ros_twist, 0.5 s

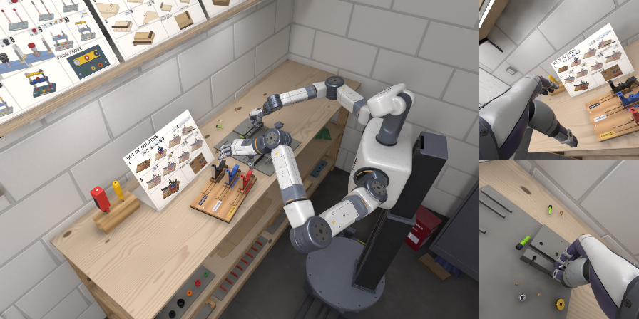R 682 -308 51, 0 0 -100, 96 -27 0, 0, tips 15 38 124, 16 55 126, 6 44 71, -10 40 62, -21 39 56. L 559 279 362, 26 0 -97, -97 0 -26, 96, tips 15 12 123, 21 -106 124, 4 -106 125, -13 -107 122, -28 -104 102. Base. Camera 216 1123 1253, 26 -67 -70, -93 -36 -1

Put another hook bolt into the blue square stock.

right_twist: {linear: {x: -0.001, y: 0.000, z: 0.045}, angular: {x: 0.00, y: 0.00, z: 0.00}}
right_gripper: {position: 0.000}
right_thumb: {thumb_x: 0.000, thumb_y: -0.003, thumb_z: 0.001}
right_index: {index_x: 0.001, index_y: -0.002, index_z: -0.002}
right_middle: {middle_x: 0.000, middle_y: 0.000, middle_z: -0.008}
right_ring: {ring_x: 0.000, ring_y: 0.001, ring_z: -0.006}
right_little: {little_x: -0.001, little_y: 0.001, little_z: -0.004}
left_twist: {linear: {x: 0.000, y: 0.000, z: 0.000}, angular: {x: 0.00, y: 0.00, z: 0.00}}
left_gripper: {position: 0.096}
left_thumb: {thumb_x: 0.000, thumb_y: 0.000, thumb_z: 0.000}
left_index: {index_x: 0.000, index_y: 0.000, index_z: 0.000}
left_middle: {middle_x: 0.000, middle_y: 0.000, middle_z: 0.000}
left_ring: {ring_x: 0.000, ring_y: 0.000, ring_z: 0.000}
left_little: {little_x: 0.000, little_y: 0.000, little_z: 0.000}
cmd_vel: {linear: {x: 0.000, y: 0.000}, angular: {z: 0.000}}
